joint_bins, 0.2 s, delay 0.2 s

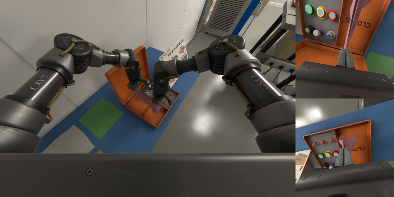R joints 86 5 -117 92 -66 -11 122, 493 -80 167, 9 -6 -99, -81 57 -11, 2. L joints 87 3 -122 68 -53 5 -146, 599 70 166, 9 -7 -99, -81 57 -12, 3. Torso joints 918. Base. Head 0 57. Camera 120 0 800, 54 0 -84, 0 -100 0

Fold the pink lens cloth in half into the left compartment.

125 126 125 121 129 125 124 3 124 125 126 119 133 129 124 3 128 128 128 128 128 128
